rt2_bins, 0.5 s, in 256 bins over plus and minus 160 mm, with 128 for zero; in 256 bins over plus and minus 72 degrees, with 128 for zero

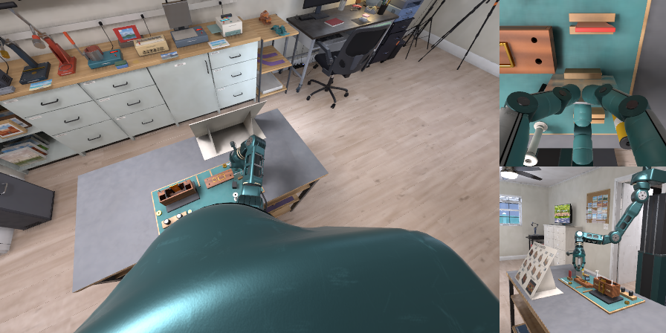R 498 -127 86, 0 0 -100, -43 -90 0, 5, tips 0 -12 152, 7 4 154, -11 6 153. Base. Camera 92 -24 858, 46 -18 -87, -35 -94 0

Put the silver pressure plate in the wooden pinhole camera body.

0 128 128 143 128 128 128 255 128 135 124 119 123 122 136 123 122 128 128 128
